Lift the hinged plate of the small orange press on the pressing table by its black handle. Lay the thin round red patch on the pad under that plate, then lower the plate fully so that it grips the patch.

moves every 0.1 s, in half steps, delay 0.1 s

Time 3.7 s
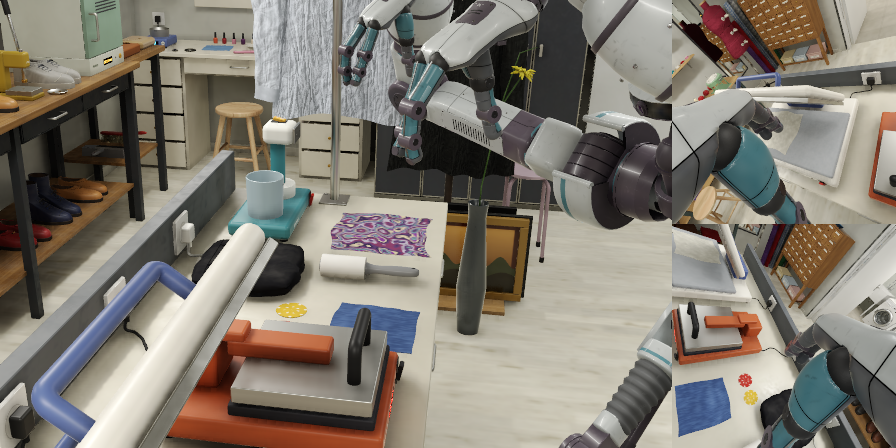C522 R522578632500600499419499442119t521486652i530630654m506630655e550607724 L533568483500600500581500558119t521514652i530370654m506370654e647573463

hold
R494516496500502500500t500503501i500497501m500496500 L498510508500504502500t500497501i500503501m500504500
R484540488500508500500t500507501i500493501m500493500e498522504 L496526518498508504500t500493501i500507501m500507500
R470570480500512500500t500510501i500490501m500490500 L490546530496514506500t500490501i500510501m500510500
R458590471500516500500t500511500i500490500m500489500 L485560538496520506500t500489500i500510500m500511500
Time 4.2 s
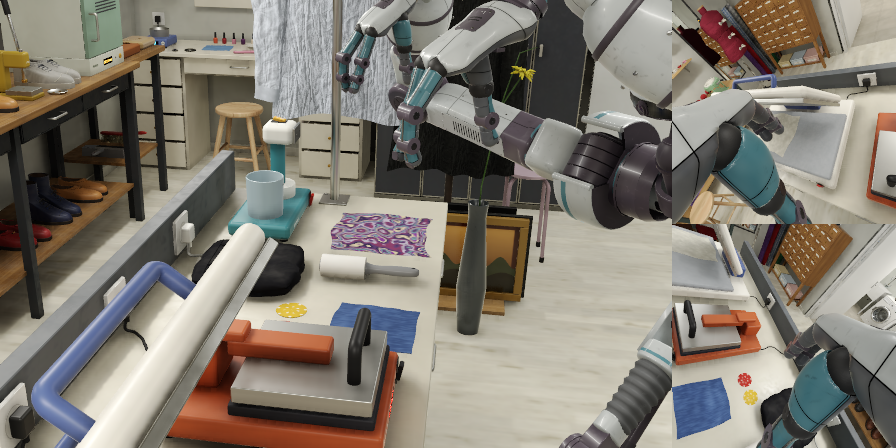C522 R519585629500600499416500446109t521493653i530622655m506623654e550611725 L532572486498600498584503554109t522507653i530378655m506377654e647576461

R452600469500520500500t500510500i500490500m500489500 L483572544496522508500t500490500i500510500m500511500
R452602465500520500500t500511500i500490500m500489500 L485574548496524510500t500490500i500510500m500511500e508546474
R452602465500520502500t500511500i500489500m500489500 L485574548496524510500t500489500i500511500m500511500e508546476
R452602465500520502500t500511500i500490500m500489500 L485574546498524510500t500489500i500510500m500511500e506546478
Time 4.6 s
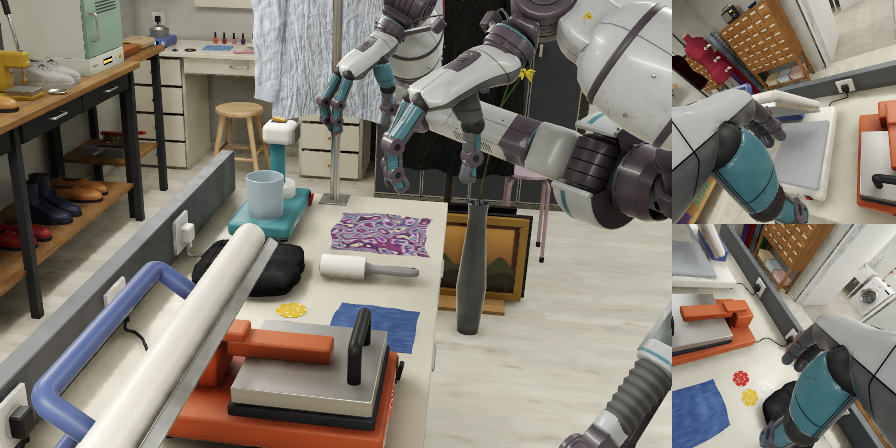C522 R510605623500600500409500458082t521507653i530609655m506609654e551616727 L529587495491600495591510539083t522494653i530391655m506391654e649585456

R450602465500522502500t500511500i500490500m500489500 L483576548498524510500t500488500i500511500m500511500
R448602463500522502500t500503500i500499500m500499500 L483578546498524510500t500489500i500511500m500511500
R448602463500522502500t501515499i500491499m500495499 L483580546498524510500t500490500i500511500m500511500
R448602463498520502500t499500500i500498500m500498500 L483578544500524510500t500491500i500505500m500505500
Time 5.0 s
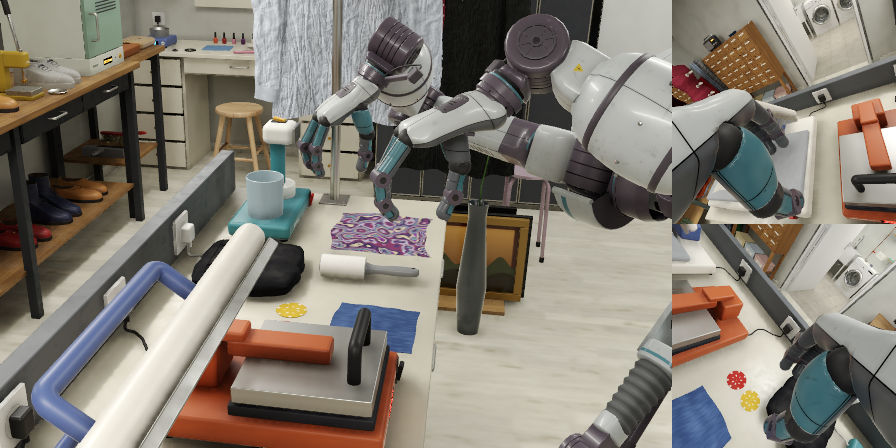C522 R499625616500600500404500472065t522517653i530601655m506602654e549619725 L526602505484599495596517523055t522480653i530405655m506405654e648596452

R448602463498520502500t500502500i500496500m500495500e484508482 L483576546500524510500t500493500i500505500m500505500e500552486
R448602465500522502500t500508499i500493499m500496500 L483576544500524510500t500498500i500504500m500504500
R448598465500522502500t500500501i500499500m500499500 L483578544500522510500t500498500
R450602463500522500500t500498500 L483580542502522510500t500495499i500505499
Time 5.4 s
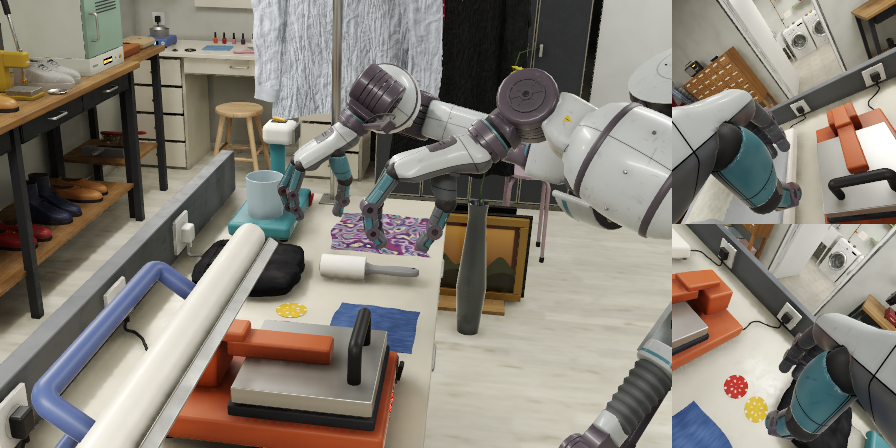C522 R489645609500600500401500486051t522524653i530593654m506597654e545621721 L522617514476597497597524507044t522475653i530410655m506410654e648606450

R448602463500520502500 L481580540502522510500t500499500i500501500e498556492
R450604465500520502500t500498500 L481580538502520510500
R452604469500518502500 L482580536500518510500i500498500
R456608471500518502500e473518462 L482578536502518508500
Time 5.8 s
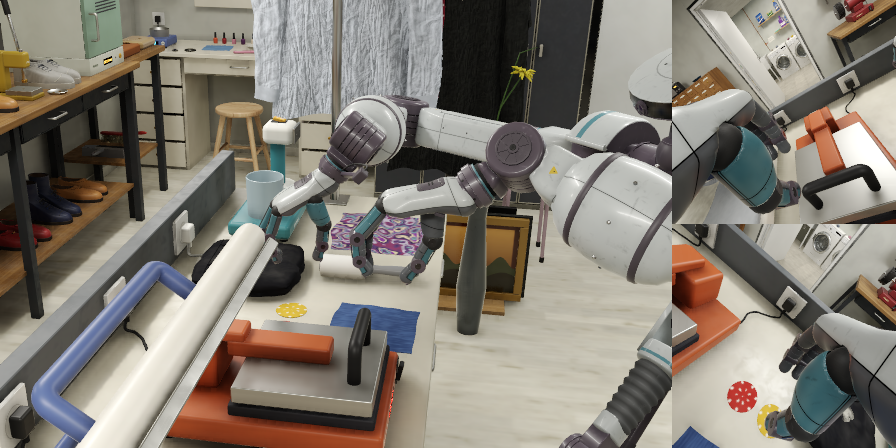C522 R479666603501600500400501500058t521519653i530597655m506597654e539625713 L519633522470595502595530494042t522473653i530411655m506411654e647618449

R462604475500514502500 L480572530502516508500
R472594480500512502500 L482564524502512506500
R482578488 L486554518500508504500e494530502
R492560494498504502500 L488540512500506502500e494524502
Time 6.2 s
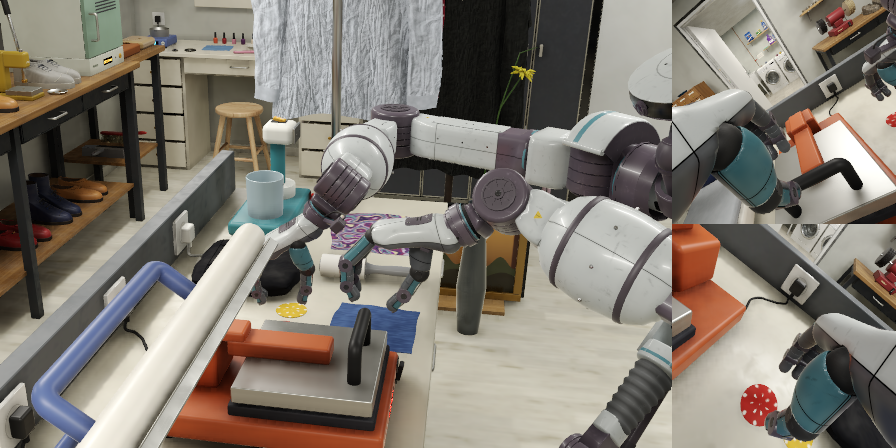C522 R473685599501600501400501508058t521519653i530597655m506598654e535629707 L515646527467594505593534486042t522474653i530411654m506411654e645627449

R496536500 L492524506e496516502
R500516500 L498514502e500510500
L500502500
hold
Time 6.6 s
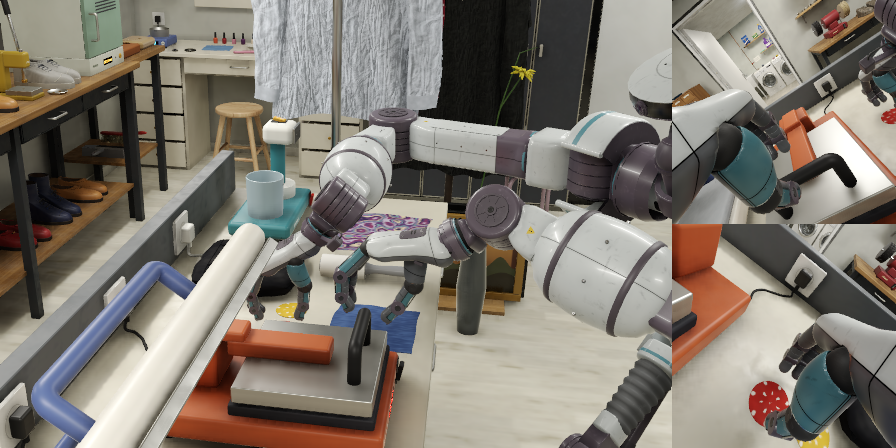C522 R473690598500600500400500509058t521519653i530597655m506598654e535630707 L514649528466594505593534485042t522474653i530411654m506411654e644629449

R500500500
L498506500t500498500i500501500m500502500
L490528502t500495500i500504500m500505500
L482552506
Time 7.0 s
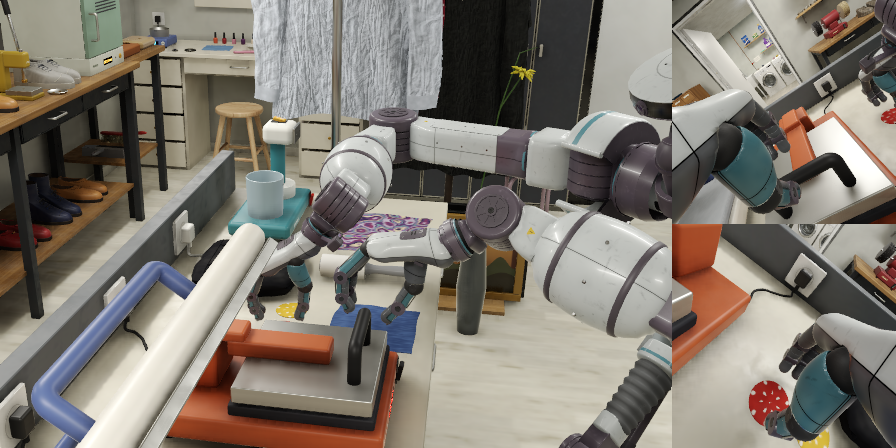C522 R473690599500600500400500509058t521519653i530597655m506598654e535630707 L513651528466594505593534485039t522472653i530412654m506413654e644630449

L478566508t500499500i500499500m499500500
L476566504t500493498i500504499m500502499e488536508
L480554502t500499500i500501500m500501500e492526506
L486538502t500497500i500502500
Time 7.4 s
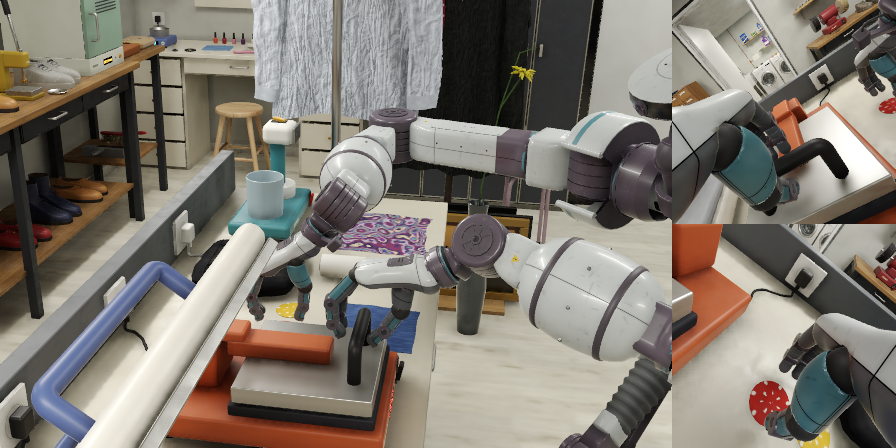C522 R473690598500600500400500509058t521519653i530597655m506598654e535630707 L509663529467594506593534485032t522467652i530415654m506415654e642636451

L494520502t500492498i500505499m500503499
Lt500501500i500500501m500500501
Li500500501m500499501
Lt499504502m500500501
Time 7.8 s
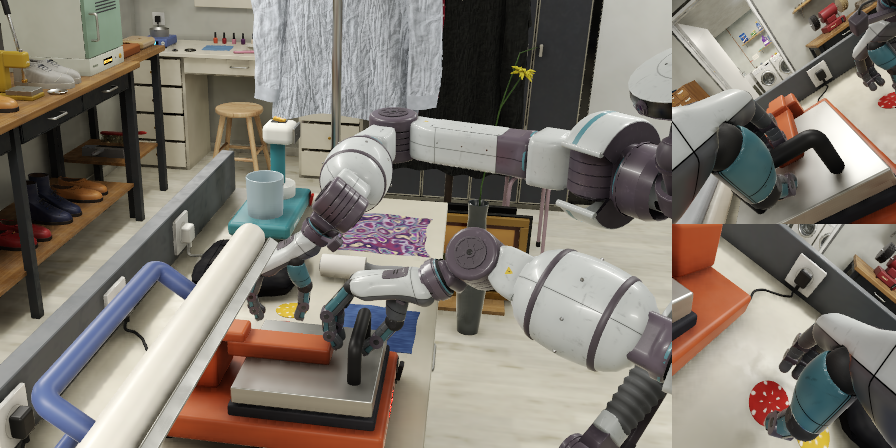C522 R473690598500600500400500509058t521519653i530597655m506598654e535630707 L508666530466594505593534485029t522466652i530416655m506416655e641639452

Lt500498501i500504500m500505500
Li500506500m500506500
Lt500494500i500507500m500506500
Lt500495500i500506500m500506500
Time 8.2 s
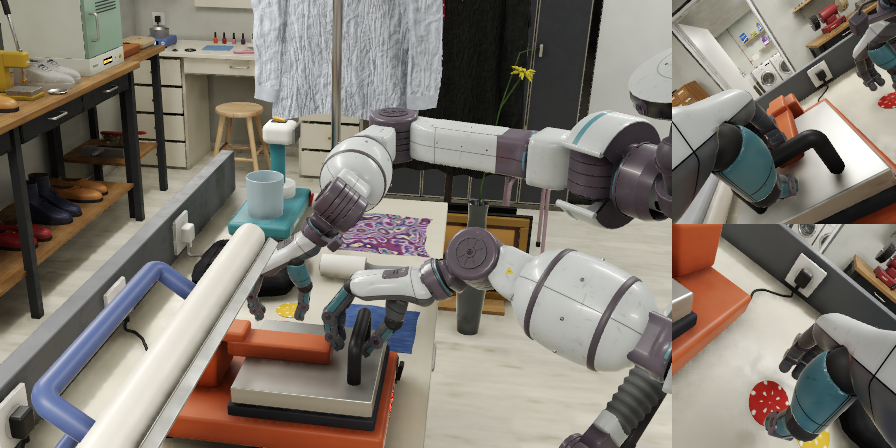C522 R473690598500600500400500509058t521519653i530597655m506598654e535630707 L508666530466594505593534485021t522463653i530421655m506422655e641639452

Lt500495500i500507500m500506500
Lt500496500i500507500m500506500
Lt500495500i500507500m500506500
Lt500495500i500507500m500506500
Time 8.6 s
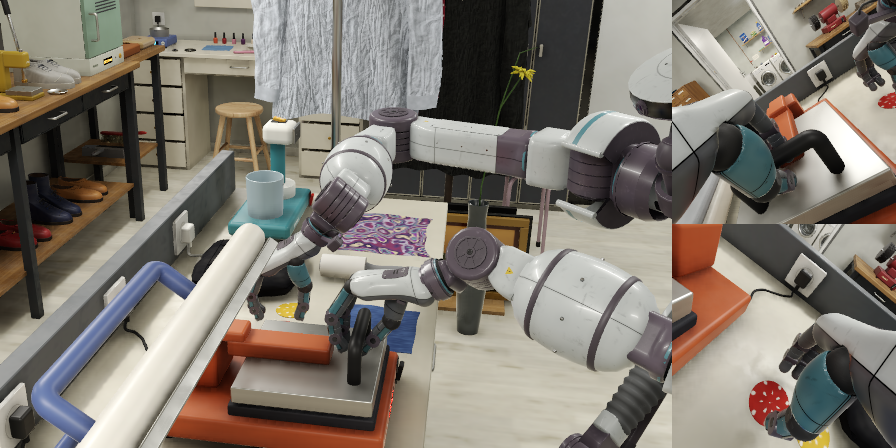C522 R473690598500600500400500509058t521519653i530597655m506598654e535630707 L508666530466594505593534485008t522458653i530429655m506429655e641639452

Lt500495500i500506499m500506499
Lt499495500m500505499
Lt499499499m500501499
Lt501486495i500510497m500504498
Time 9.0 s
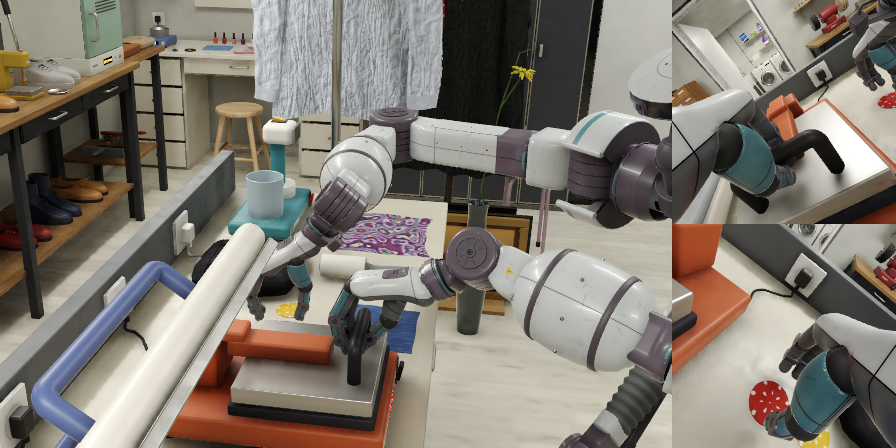C522 R473690598500600500400500509058t521519653i530597655m506598654e535630707 L508666530466594505593534485000t521454654i530435655m506435654e641639451

Lt503473489i499518493m501508496
Lt505465484i499524489m501511495
Lt505467485i499523488
Lt505468485i500524488
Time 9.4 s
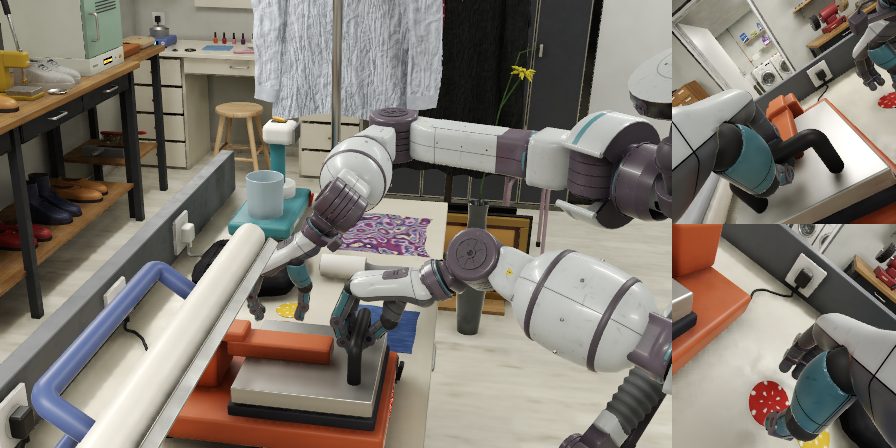C522 R473690598500600500400500509058t521519653i530597655m506598654e535630707 L508667530466594506593534485000t521450652i529437654m507442651e641639451

hold
Li499523489
hold
L498488500
L498476502500502498500
L496458502500502496500
L492440504498502494500
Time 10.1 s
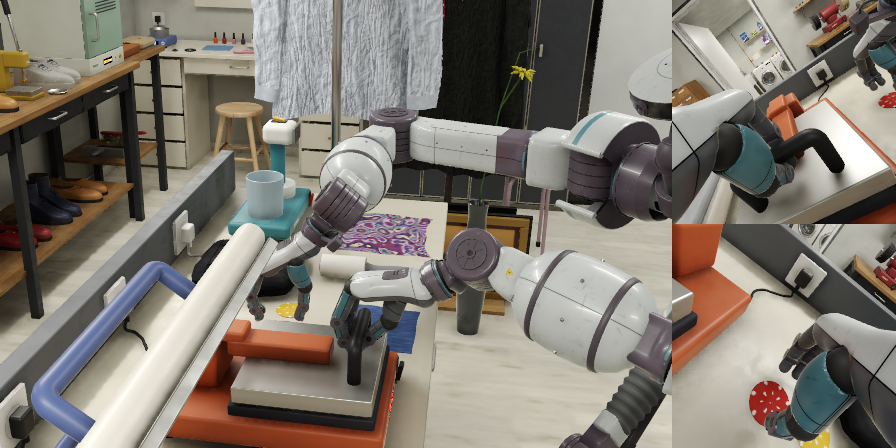C522 R473690598500600500400500509058t521519653i530597655m506598654e535630707 L508666530467594506593533485000t522450652i531438654m507442651e640638452

L488416504498500494500e478438508
L484392506498500494500e470422514
L474380506498500490500e458414523
L464380508498502486500i498521489e452412531
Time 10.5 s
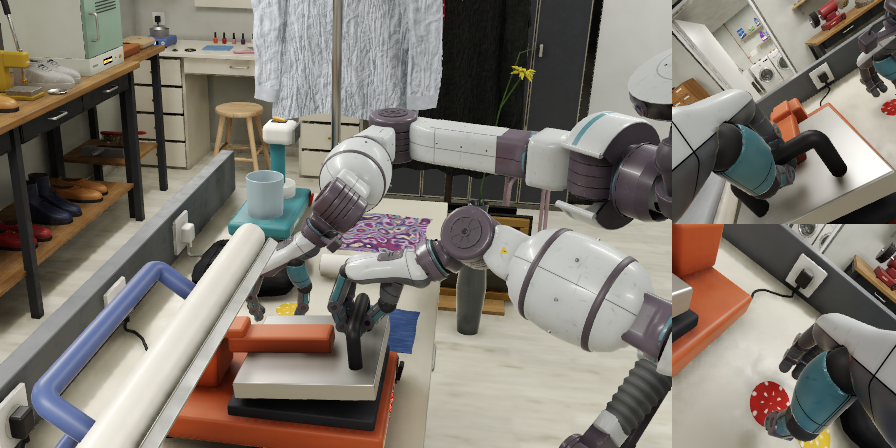C522 R473690598500600500400500509058t521519653i530597655m506598654e535630707 L506657530470595505594530485000t522452652i531438654m507444650e637631453

L454364509500502486500
L444366511498502486500
L436378511498500486500
L432390513498500488500
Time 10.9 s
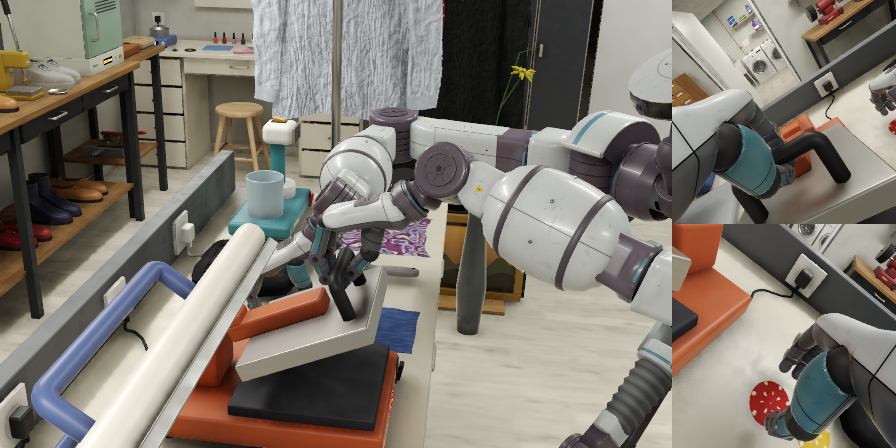C522 R473690598500600500400500509058t521519653i530597655m506598654e535630707 L499637531479598503596521484000t522451652i529438654m507444650e627616460

L424396513498500488500e425428581
L416404515498502488500e421430593
L418416515498500490500e427438595
L424430513500500492500e433450593
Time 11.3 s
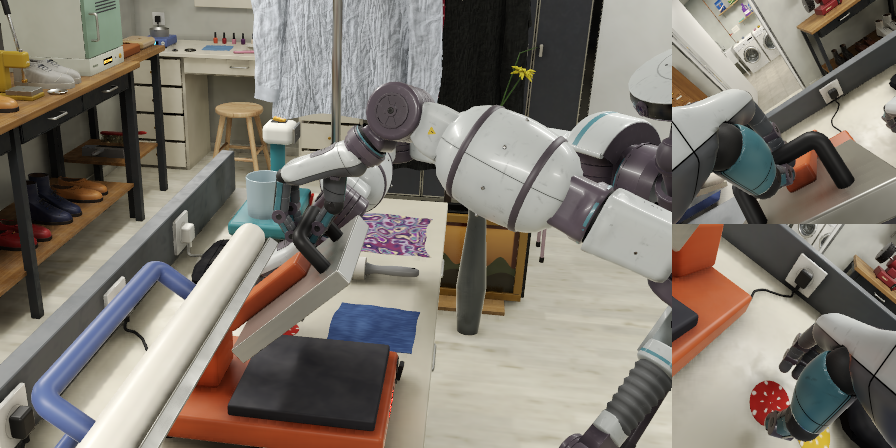C522 R473689598500600500400500509058t521519653i530597655m506598654e535630707 L483619534490599502598510484000t522452652i529437654m507444650e609601480

L440446511500500494500e447460581
R500498500 L452456509498502496500
L468466508
L482474506500500502500
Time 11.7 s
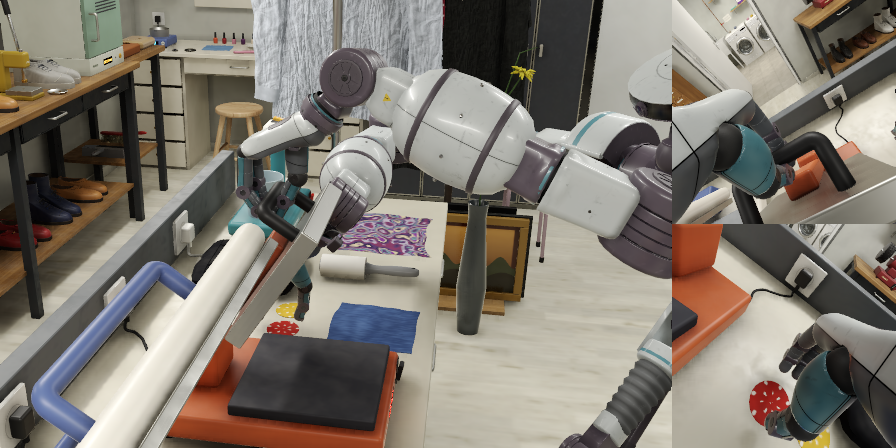C522 R473690598500600500400500509058t521519653i530597655m506598654e535631707 L473612535496600501599504483000t522452652i529437654m507443650e601596493

hold
L496480502
hold
R500504502
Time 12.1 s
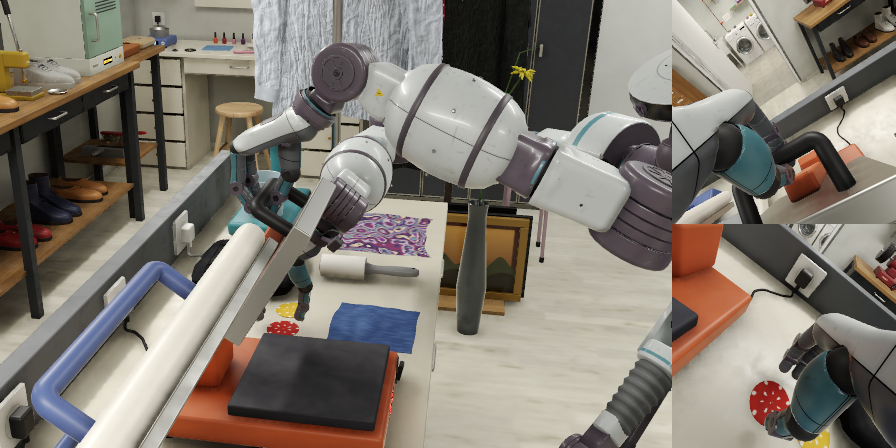C522 R473690598500600500400500509058t521519653i530597655m506598654e535631707 L472612535495600501599505484000t522452652i529437654m507443650e601596493

R500514502
R500524502
R500530500
R500530500
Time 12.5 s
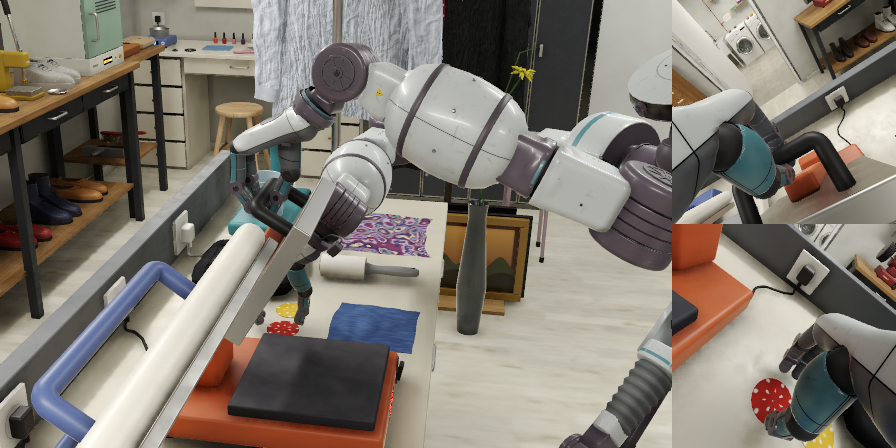C522 R473694598500600500400500509058t521519653i530597655m506598654e535632707 L472612535495600501599505484000t522451652i529436654m507443650e601596493

R502524500
R502518502
R502514502
R500508502
R500506502
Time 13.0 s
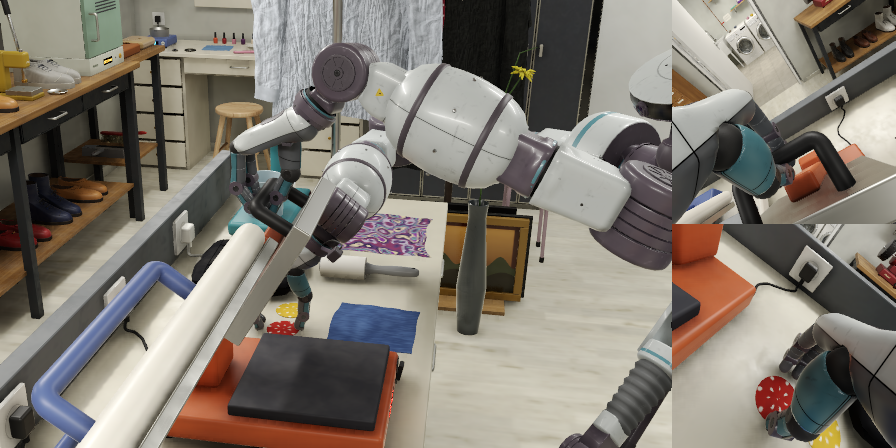C522 R473695598500600499400500509058t521519653i530597655m506598654e535632707 L472611535495600501599505484000t522451652i529436654m507443651e601596493

R500504502t501502500i500498500m500498500
Rt500505500i500495500m500495500
R502502502
Rt500505500i500495500m500495500
Rt500505500i500495500m500495500
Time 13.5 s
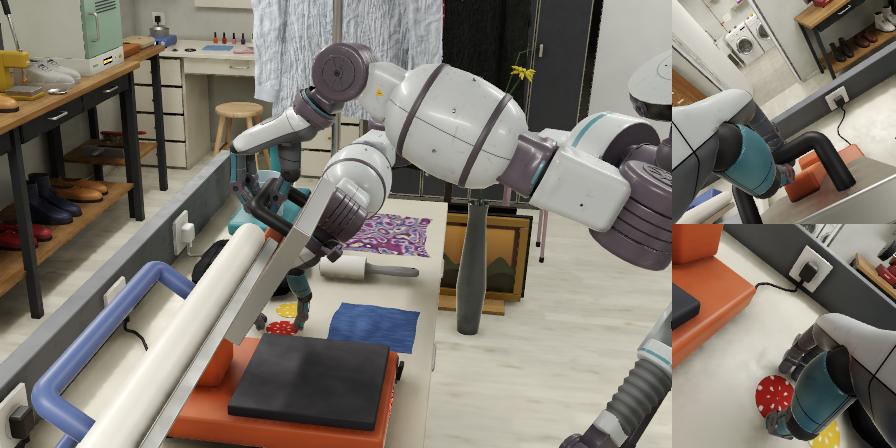C522 R473695598500600500400500509051t521522653i530593655m506593654e535632707 L472611535495600501599505484000t522451652i529436654m507443651e601596493

Ri500495500
Rt500505500i500495500m500495500
Rt500505500i500495500m500495500
Rt500506500i500495500m500495500
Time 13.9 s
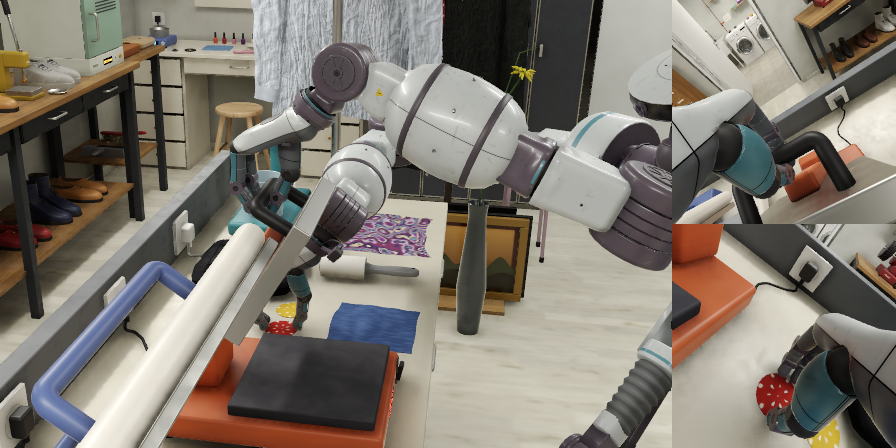C522 R473695598500600500400500509043t521525654i529588655m506588654e535632707 L472611535495600501599505484000t522451652i529436654m507443651e601596493

Rt500502500i500495500m500501500
Ri500495500m500501500
R500502502t500505499i500498499m500498499
R500502502t501509498i500497499m500497499
Rt501510498i500496498m500496499
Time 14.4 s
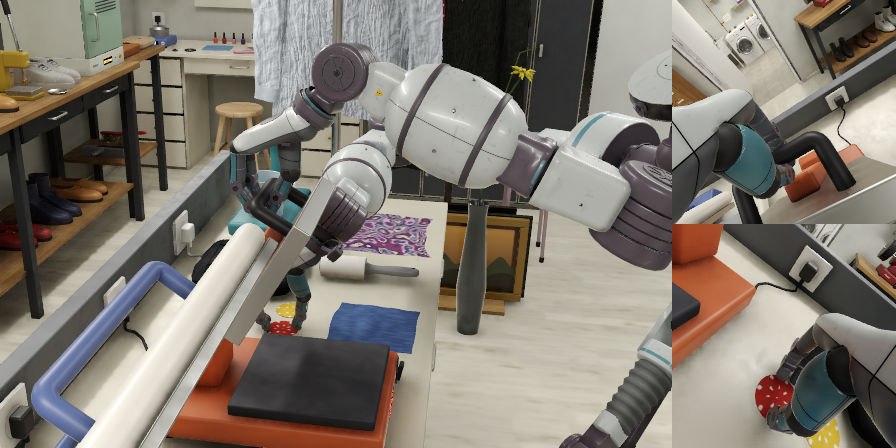C522 R473695598500600500400500509040t521525654i530584655m506587655e535632707 L472611535495600501599505484000t522451652i529436654m507443651e601596493

Ri500496499
hold
hold
R500488500
R502474496
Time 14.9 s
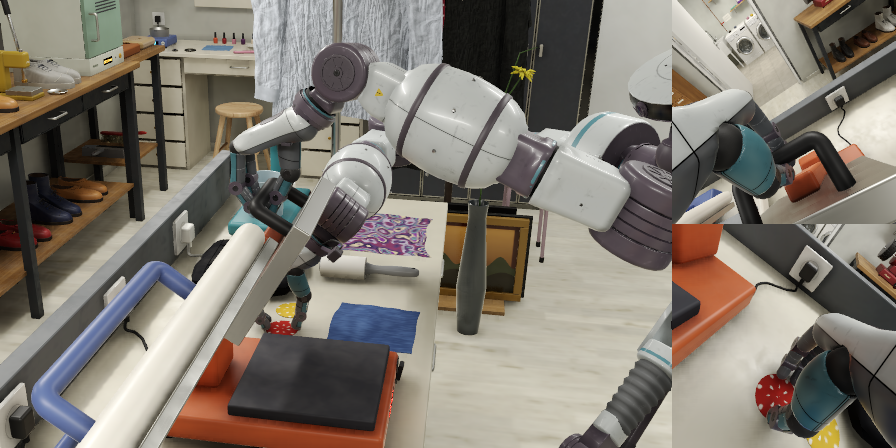C522 R473695598500600500400500509040t521526653i530585654m506587655e535632707 L472611535495600501599505484000t522451652i529436654m507443651e601596493

R510456486
R520446474
R535438456500502500500 L498482502
R549442439
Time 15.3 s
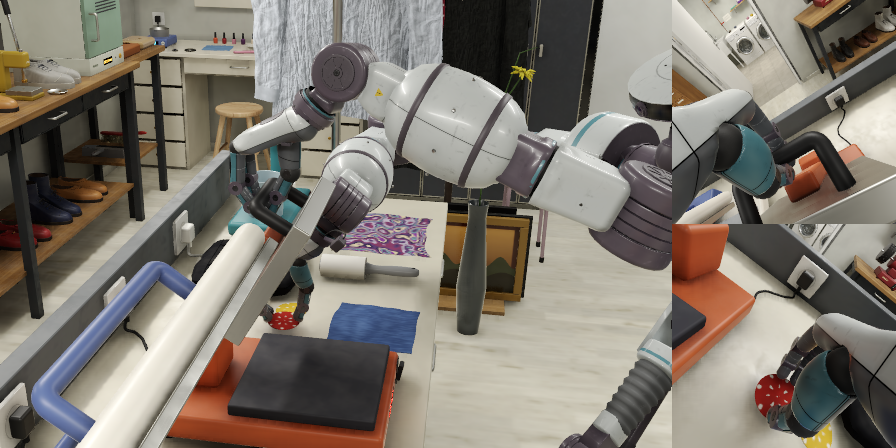C522 R475686595500600500400500509039t521526653i530585655m506586655e533630704 L472611535495600501599505484000t522451652i529436654m507443651e601596493

R561450423e467482438
R565458419
R567468417
R567476415500502500500
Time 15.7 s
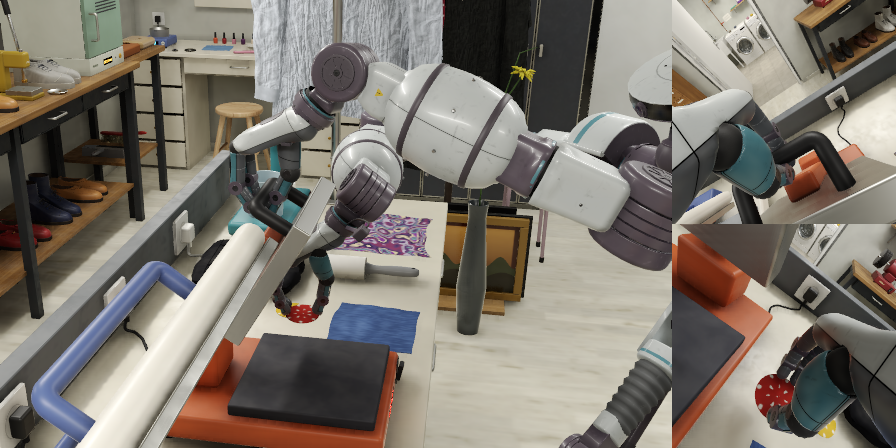C522 R487676580500600500400500509039t521526653i530585655m506586655e526627691 L472611535495600501599505484000t522451652i529436654m507443651e601596493

R565488411
R561494407e469492400
R541498399502500500500
R519496394
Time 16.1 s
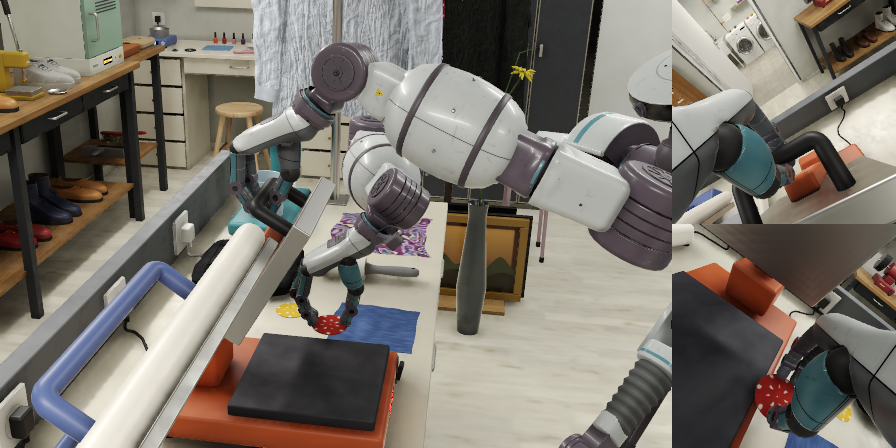C522 R498674564500600500401500510039t521526653i530585655m506586655e521627677 L472611535495600501599505484000t522451652i529436654m507443651e601596493

R493498396
R479498404
R473502420
R475510436 L498482504
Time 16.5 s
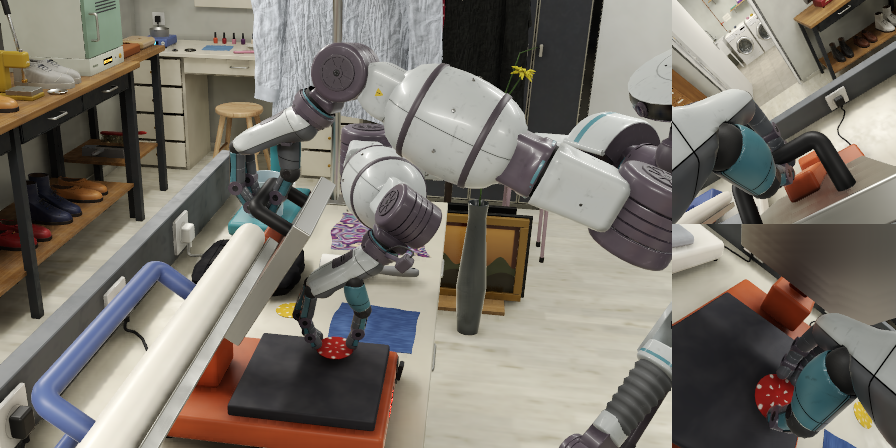C522 R498674541500600501401500511039t521526653i530585655m506586655e516626651 L472611535495600501599505484000t522451652i529436654m507443651e601596493

R479518458
R486522476
R492520490
R496516498
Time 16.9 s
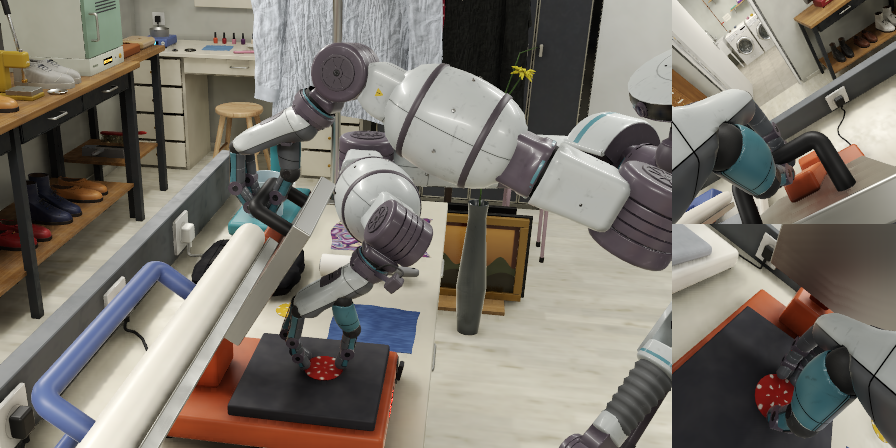C522 R494677533500600501401500511039t521526653i530585655m506586655e516628645 L472611535495600501599505484000t522451652i529436654m507443651e601596493

R498514500 L498482502
R500514502500500500500
hold
hold
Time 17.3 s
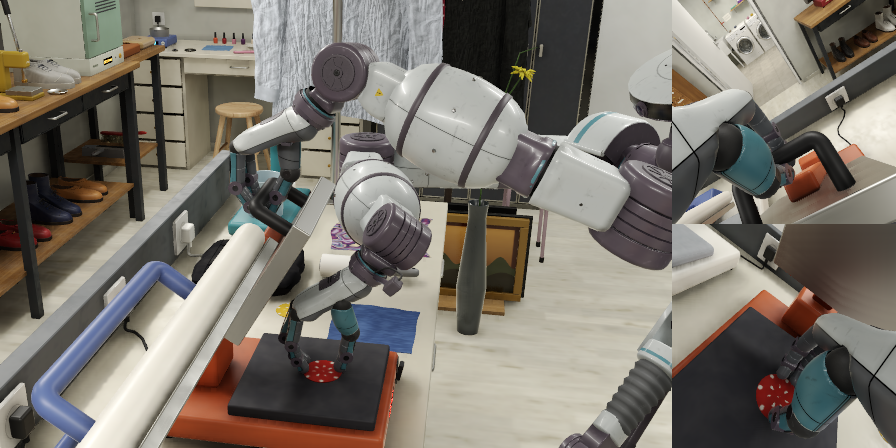C522 R494677532500600500401500510039t520526653i530585655m506586655e516628645 L472611535495600501599505484000t522451652i529436654m507443651e601596493

R500500500500500500500
hold
hold
hold
hold
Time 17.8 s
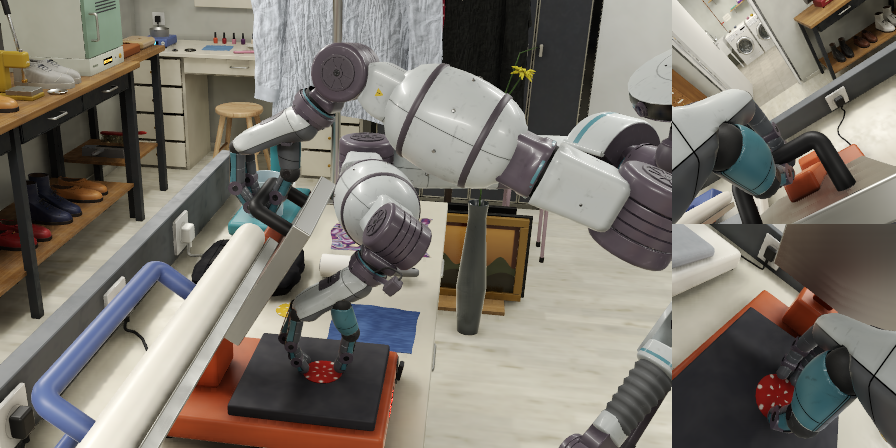C522 R494677532500600500401500510039t521526653i530585655m506586655e516628645 L472611535495600501599505484000t522451652i529436654m507443651e601596493

R500500500
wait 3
Rm500497499
Rt501506499i500498499m500499499
Rt501500500i500504500m500504500
Rt501496500i500508500m500507500
Rt501495500i500509500m500508500
Rt500495500m500505500
